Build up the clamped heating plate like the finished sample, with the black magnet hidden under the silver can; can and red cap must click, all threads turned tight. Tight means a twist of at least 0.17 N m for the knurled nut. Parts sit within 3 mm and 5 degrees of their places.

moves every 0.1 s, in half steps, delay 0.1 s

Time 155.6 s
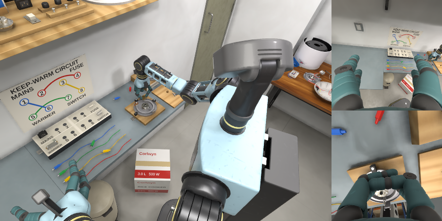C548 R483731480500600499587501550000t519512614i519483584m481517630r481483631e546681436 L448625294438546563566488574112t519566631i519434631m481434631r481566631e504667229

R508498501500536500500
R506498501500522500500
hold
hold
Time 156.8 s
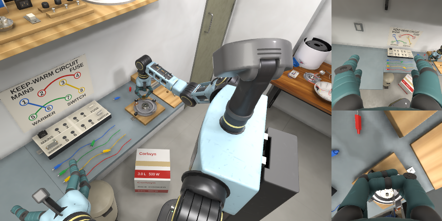C548 R485731481499600500598501518000t519512614i519483584m481516630r481483631e546683434 L448625294438546563566488574112t519566631i519434631m481434631r481566631e504667229

hold
hold
hold
R503498492500510500500
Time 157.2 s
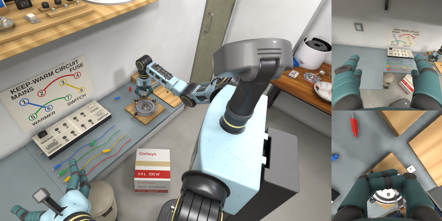C548 R485731481499600500599501513000t519512614i519483584m481516630r481483631e546683434 L448625294438546563566488574112t519566631i519434631m481434631r481566631e504667229

R505498493500522500500
R507498493500530500500
R507498493500532500500
R505498493498524500500
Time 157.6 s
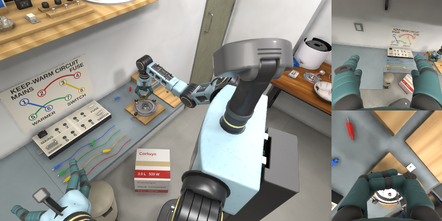C548 R486731481499600500600501501000t519512614i519483584m481517630r481483631e546684433 L448625294438546563566488574112t519566631i519434631m481434631r481566631e504667229

hold
hold
hold
hold
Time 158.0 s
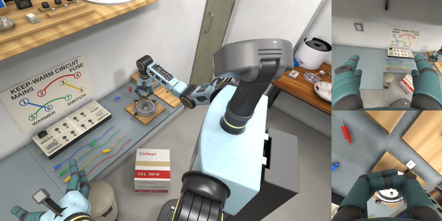C548 R486731481499600499600501495000t519512614i519483584m481516630r481483631e546684432 L448625294438546563566488574112t519566631i519434631m481434631r481566631e504667229

R503498496500510500500
R505498495500522500500
R507498495500530500500
R507498495500532500500
R505498497500524500500
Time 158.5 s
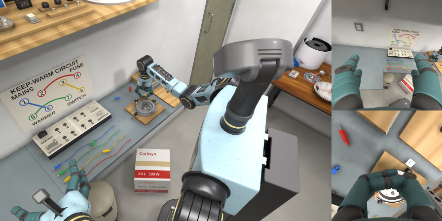C548 R487731481499600500599501484000t519512614i519483584m481516630r481483631e546685431 L448625294438546563566488574112t519566631i519434631m481434631r481566631e504667229

hold
hold
hold
hold
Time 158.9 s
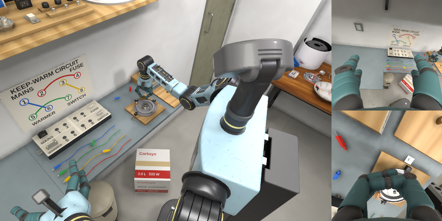C548 R487731480499600500597501476000t519512614i519483584m481517630r481483631e545685431 L448625294438546563566488574112t519566631i519434631m481434631r481566631e504667229

Rm500503499r500498499
Rm500512499r500488500
R502498498m500510499r500488499
Rm500511499r500487499
Rm500505501r500496500
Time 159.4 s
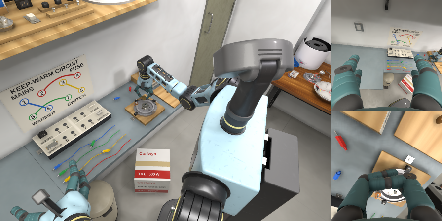C548 R487731480499600500597501476000t519512614i519483584m481525629r481474630e545685431 L448625293438546563566488574112t519566631i519434631m481434631r481566631e504667229

Rm500500502r500502501
Rm500497502
Rr500504501
hold
